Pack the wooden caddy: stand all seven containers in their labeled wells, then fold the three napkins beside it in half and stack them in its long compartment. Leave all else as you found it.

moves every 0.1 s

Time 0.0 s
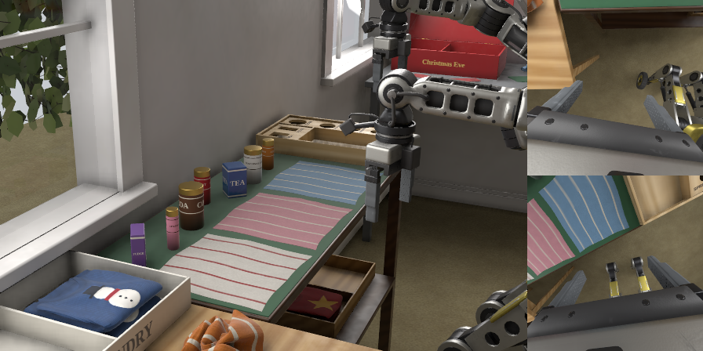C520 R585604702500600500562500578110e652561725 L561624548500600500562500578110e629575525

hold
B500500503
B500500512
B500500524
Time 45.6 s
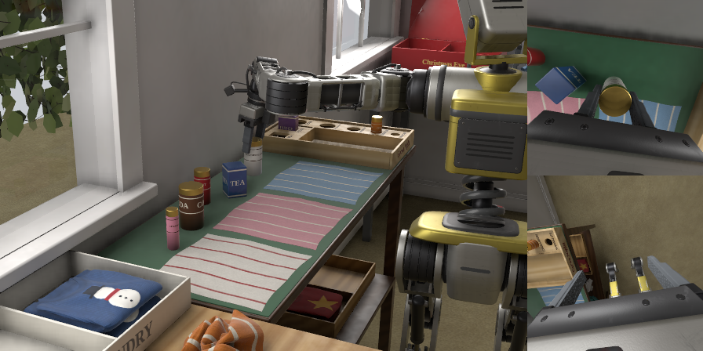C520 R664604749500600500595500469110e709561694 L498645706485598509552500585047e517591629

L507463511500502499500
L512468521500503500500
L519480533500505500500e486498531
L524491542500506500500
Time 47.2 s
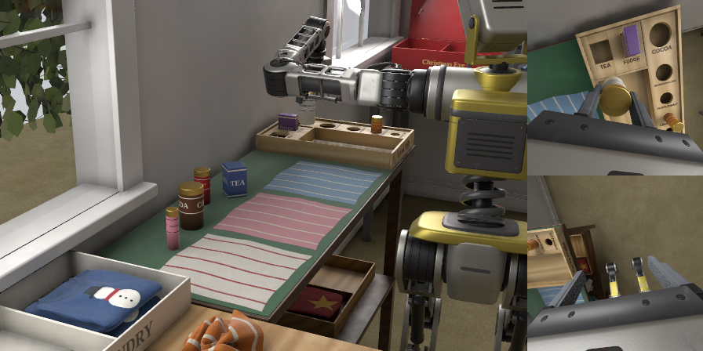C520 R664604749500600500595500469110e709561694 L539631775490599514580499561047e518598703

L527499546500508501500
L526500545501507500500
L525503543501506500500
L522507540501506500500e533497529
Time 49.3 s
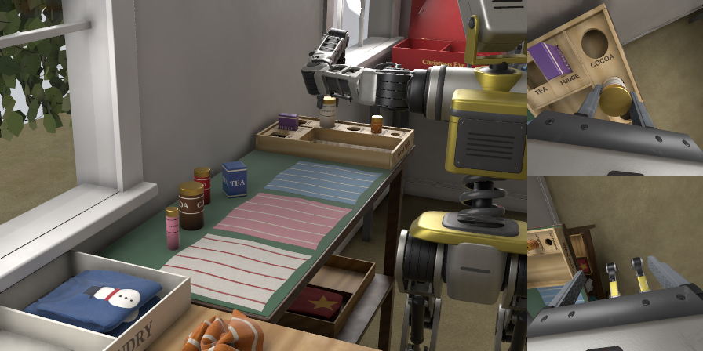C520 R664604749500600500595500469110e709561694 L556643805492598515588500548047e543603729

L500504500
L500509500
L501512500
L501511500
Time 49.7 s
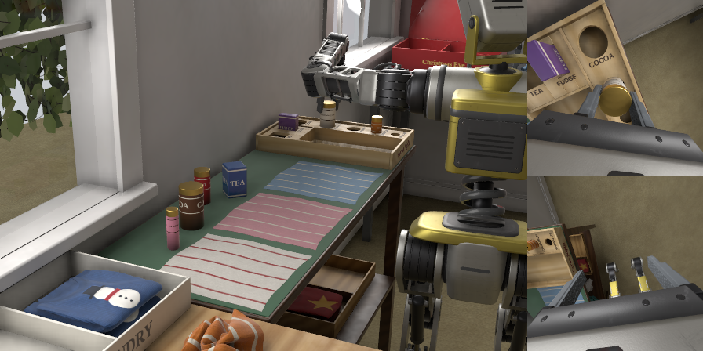C520 R664604749500600500595500469110e709561694 L556647805491598515588500548047e543604728

L500510500
L500509500499500499500
L500505500
L501502500500500500500
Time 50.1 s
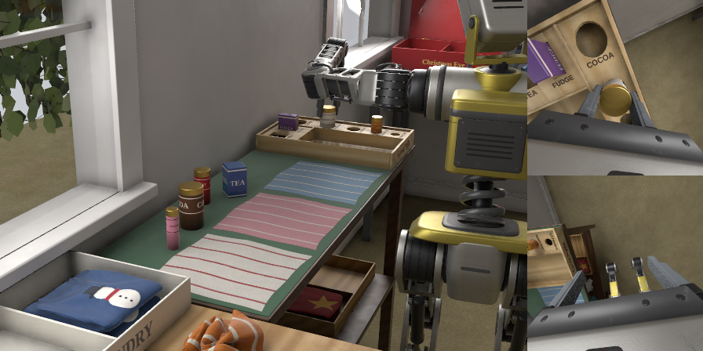C520 R664604749500600500595500469110e709561694 L556650806492599514588500548047e543606728

L500500500
hold
hold
hold
L500500500500500500516
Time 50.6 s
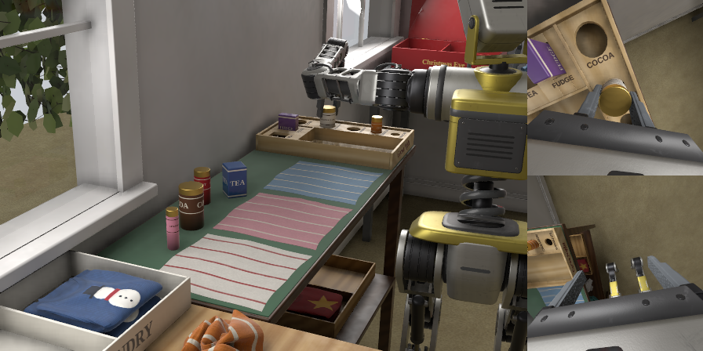C520 R664604749500600500595500469110e709561694 L556650806492599514588500548047e543606728

hold
hold
hold
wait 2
L501491499
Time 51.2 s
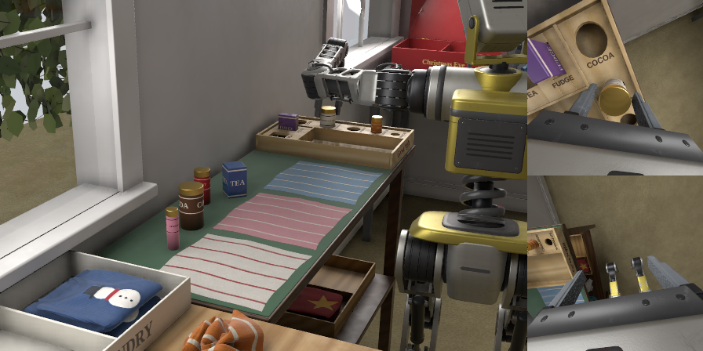C520 R664604749500600500595500469110e709561694 L556650806492599514588500548063e543606728

L502482497
L502474496
L501470496500499500503
L496467491500497500500
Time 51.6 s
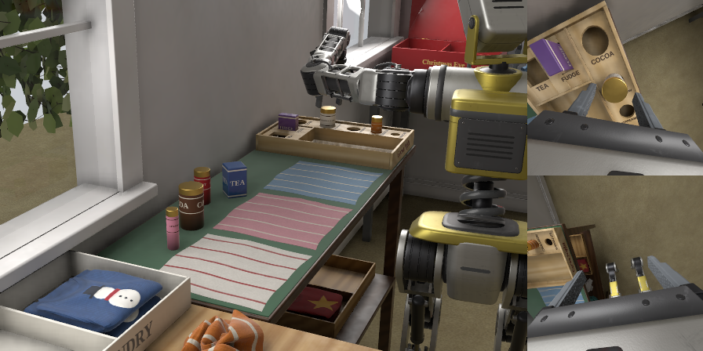C520 R664604749500600500595500469110e709561694 L557640804492599515587500549066e543602728

L490469482500494500500
L483482470500489500500e473494481
L477496460500485500500
L473503455500483500500
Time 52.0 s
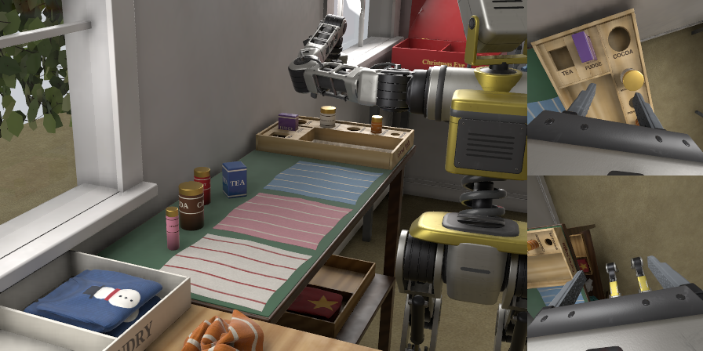C520 R664604749500600500595500469110e709561694 L550632792489598514579500561066e532600720

L473505454499482500503
L474505455499482499500
L474505455500482499500
L473505455500482500500
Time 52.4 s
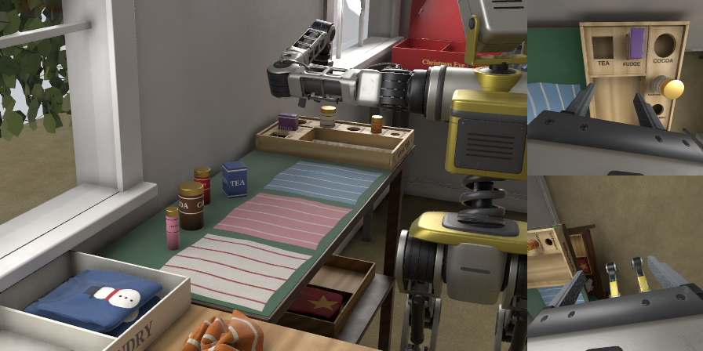C520 R664604749500600500595500469110e709561694 L538634772487598511560499580069e518599703

L473505454499483500500
L474505455499483500500
L474505455499483500504
L474504455500483500500e491484453
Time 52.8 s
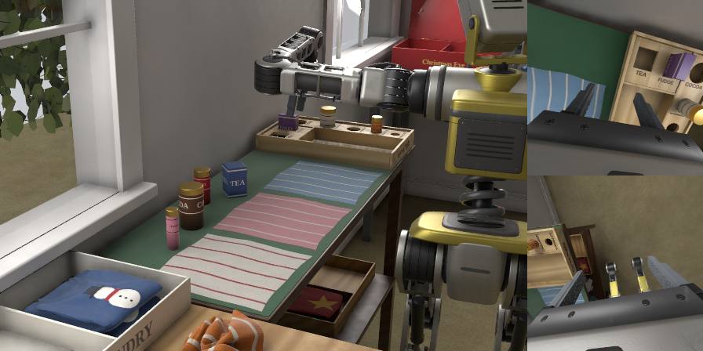C520 R664604749500600500595500469110e709561694 L527636753484598507537500593073e510591682

L474504454500482500500e494488451
L474504455500483499500
L474504456499483500500
L477504460499484500500
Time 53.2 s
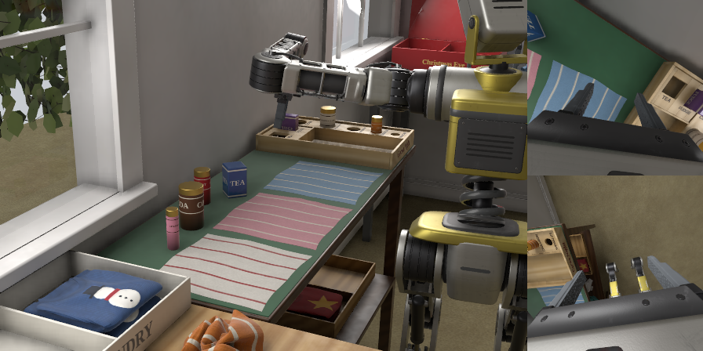C520 R664604749500600500595500469110e709561694 L515637733483598502511500599073e509586661

L480504465500487500500
L485502475500491500500
L490501483499494500500
L495501492499497500500
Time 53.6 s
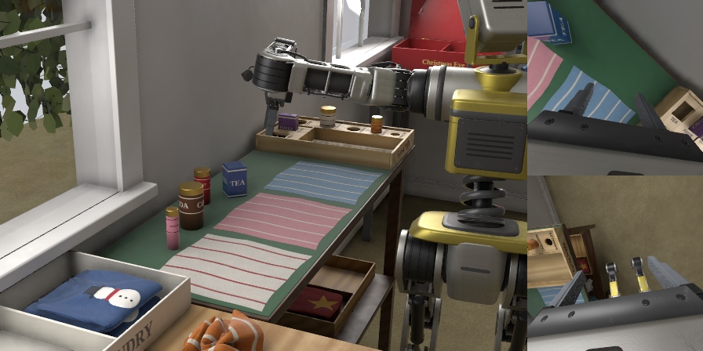C520 R664604749500600500595500469110e709561694 L508639721483599500496500600073e511583650

hold
hold
hold
B500500505
B500500518
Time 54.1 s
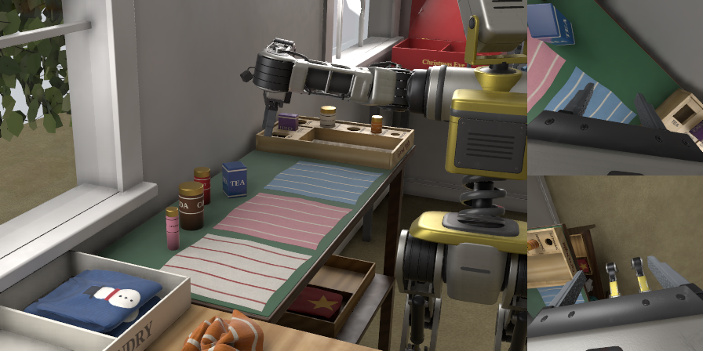C520 R663604749500600500596500471110e708561696 L507639719483598499494500600073e511583647

R499500500 L500500499 B500500535
L499500499500499500500 B500500550
L499500499 B500500560
R499500500 B500500562
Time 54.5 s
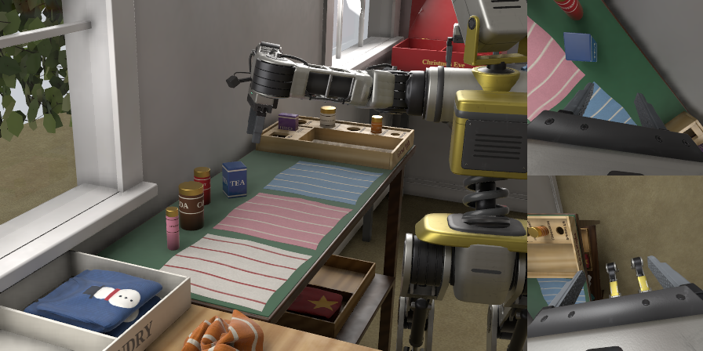C520 R647604752500600500599500483110e700561705 L497639702483598496480500598073e510583632

B500500557
B500500546
B500500530
R501500500
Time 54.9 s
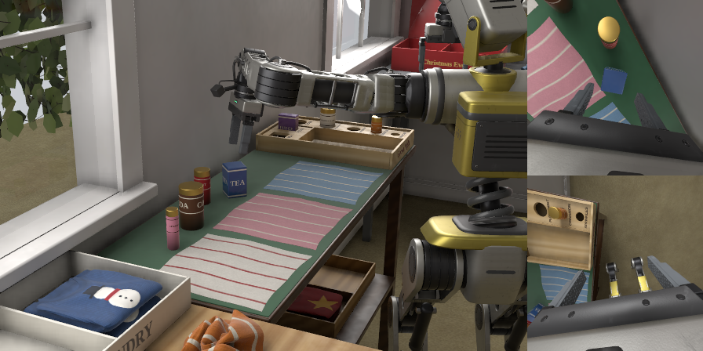C520 R630604753500600500600500498110e689561714 L489639682484598494466500594073e513583614

R502500500 L501500502
hold
hold
hold
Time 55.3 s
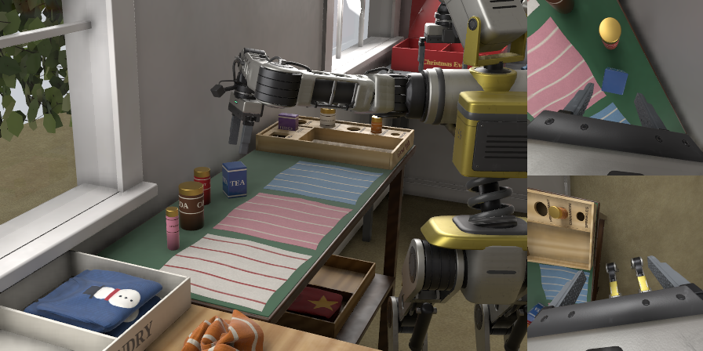C520 R631604753500600500600500498110e690561714 L490639682484598494466500594073e512583615

L499507500500500501500
L499514500500500502497
L498518499499500502500
L497520499499500502497
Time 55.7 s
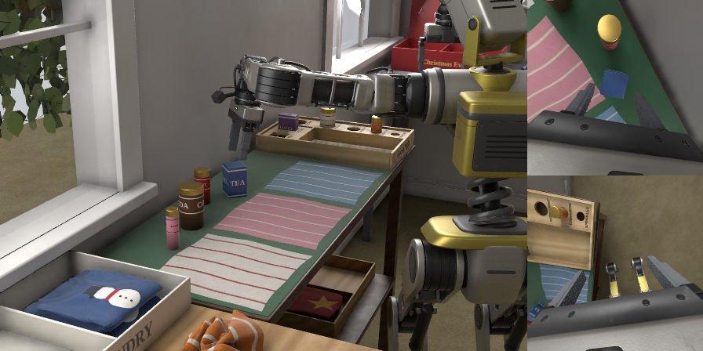C520 R631604753500600500600500498110e690561714 L489644682481598493466500594070e512583615

L497519500
L497517499
L497515499
L497513499500500500496
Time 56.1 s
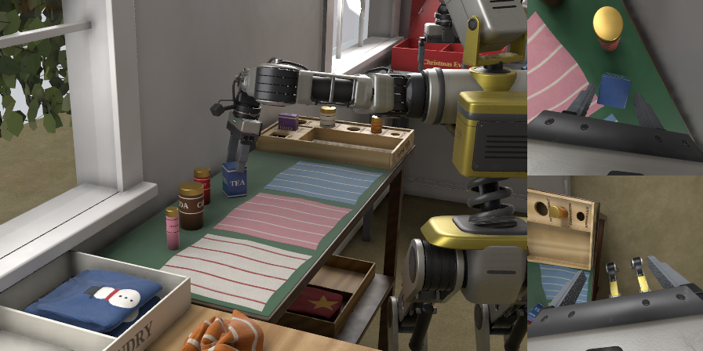C520 R631604753500600500600500498110e690561714 L488652682481598493466500594067e511583616

L498512499
L498510499
L499506500
L500502500
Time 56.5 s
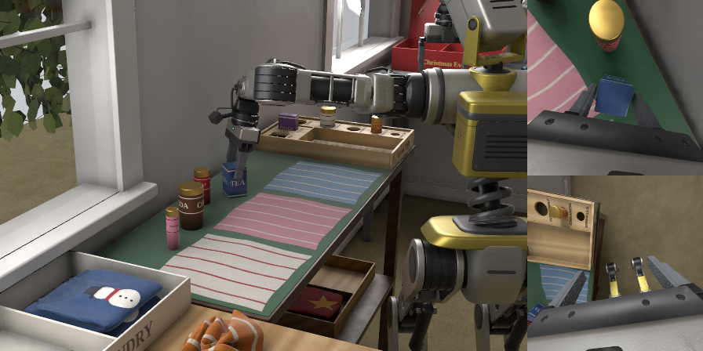C520 R631604753500600500600500498110e690561714 L487656681481598493466500594063e511583617

hold
L500500500500500500495
hold
L500500500500500500495
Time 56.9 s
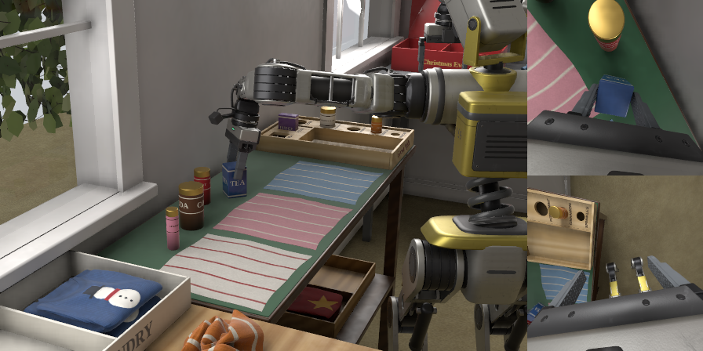C520 R631604753500600500600500498110e690561714 L487656682481598493466500594058e511583617

hold
L500500500500500500495
hold
L500500500500500500495
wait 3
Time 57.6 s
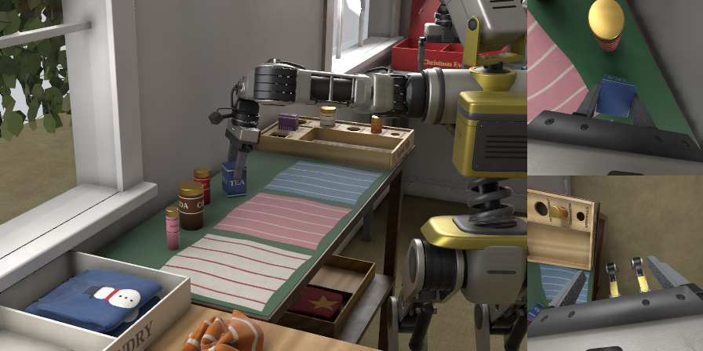C520 R631604753500600500600500498110e690561714 L487656681481598493466500594050e511583617

L500491500
L500481500e502501496
L501471501e503500493
L501465504e501499498
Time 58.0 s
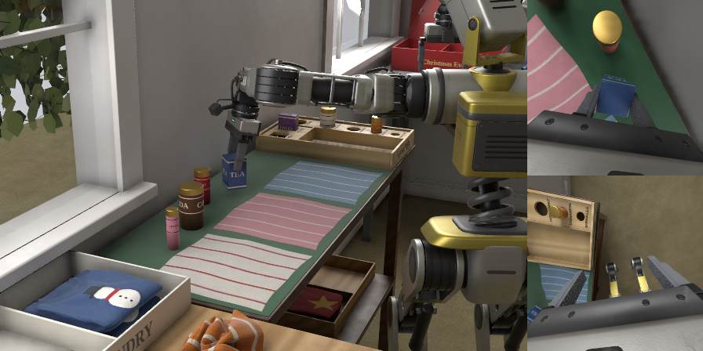C520 R631604753500600500600500498110e690561714 L487648682481598493467500594050e512583616

L504465513500502500500e496500508
L508470525500505500500
L511481538500509500500
L513492546500511500500
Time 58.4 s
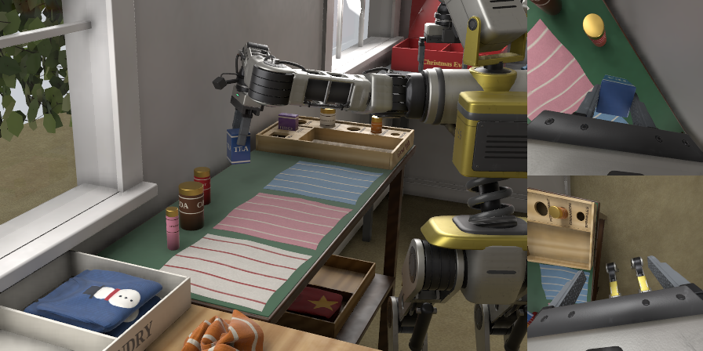C520 R631604753500600500600500498110e690561714 L490636692480598495474500596050e508584623

L515498550500511500500
L515500550500511500500
L515500550501512501500
L515500550501512501500
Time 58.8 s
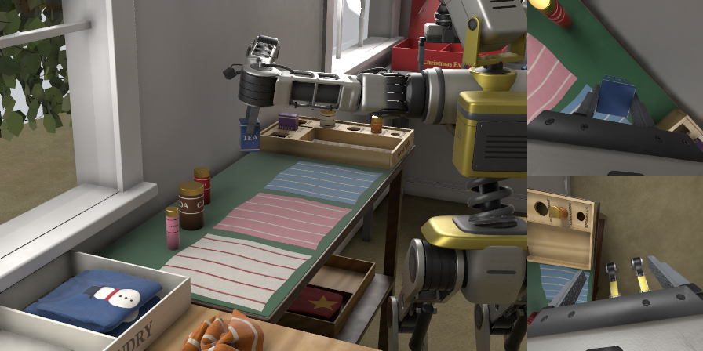C520 R631604753500600500600500498110e690561714 L497635714479598498491500600050e502590643

L515499550500511500500
L515499550500511500500
L516499550501511500500
L516499550501512500500e511515550
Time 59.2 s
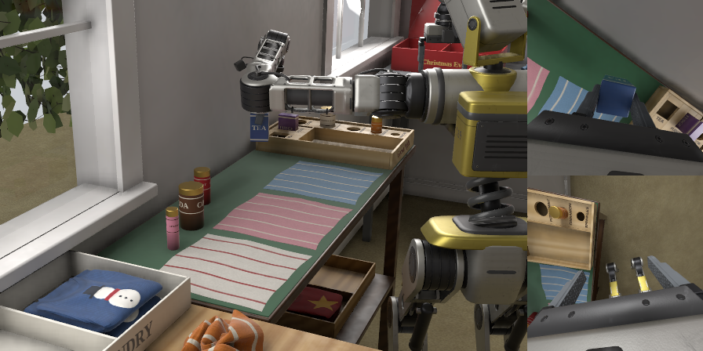C520 R631604753500600500600500498110e690561714 L503635736480598502508500600050e503599666

L515499550500512501500e515511549
L515499550500511501500e518505547
L515499550501511500500e521503545
L515499550501512500500
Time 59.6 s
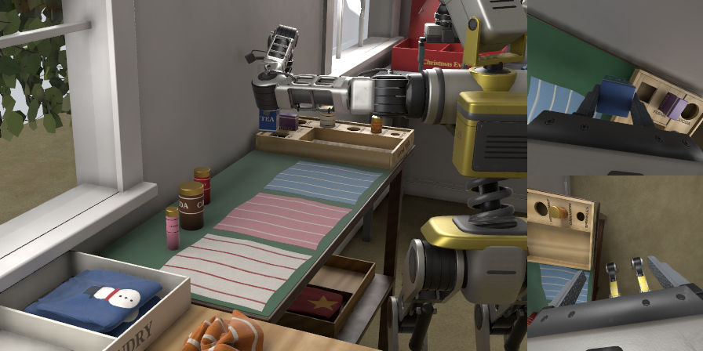C520 R631604753500600500600500498110e690561714 L510635758480598505525500597050e511602687

L515501549501512500500
L514503547501511501500
L510512535501508501500
L506520522500505501500
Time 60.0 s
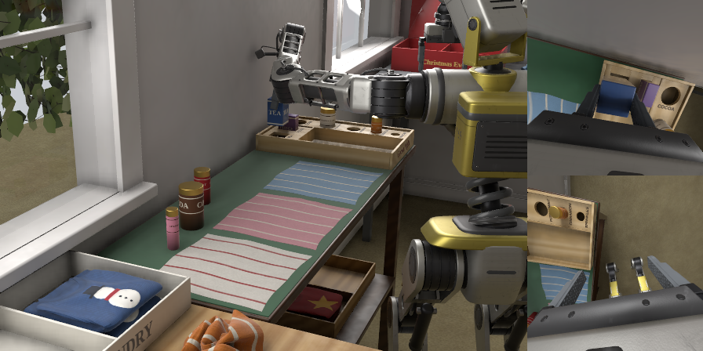C520 R631604753500600500600500498110e690561714 L517637777481598508540500592050e523602703

L501522510500502500500
L500517503
L499509500
hold
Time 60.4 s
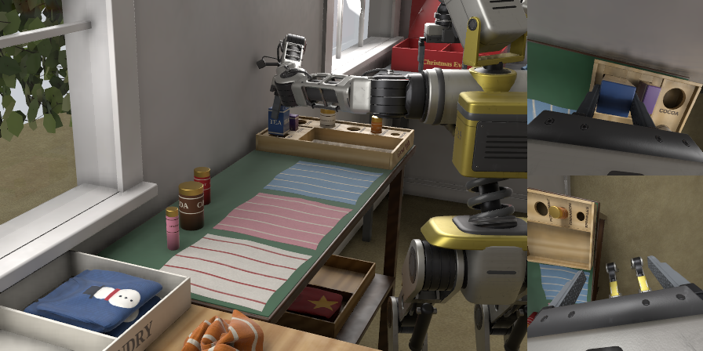C520 R631604753500600500600500498110e690561714 L517644779481598508541500591050e525605704

hold
hold
L500500498
L501501497
hold
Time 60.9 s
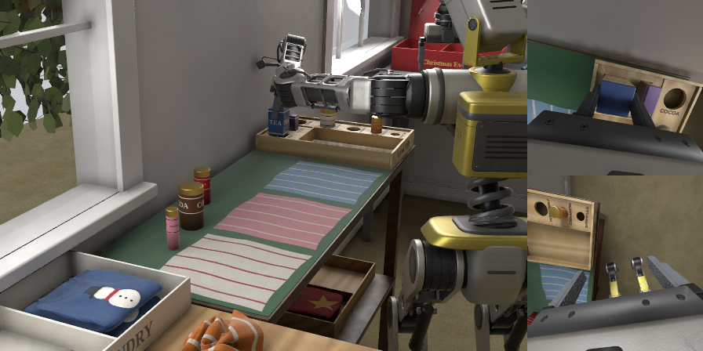C520 R631604753500600500600500498110e690561714 L517644779481598509541500591050e524605703

L500502499
L500503499
L500504500
L500504500
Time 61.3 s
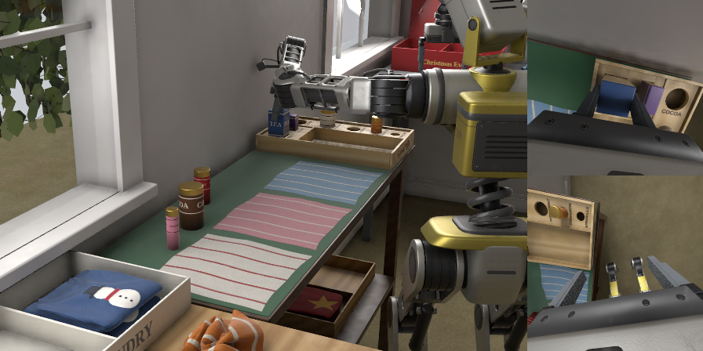C520 R631604753500600500600500498110e690561714 L517646778481598509541500591050e524606703

L501503500
hold
L500500500
hold
hold
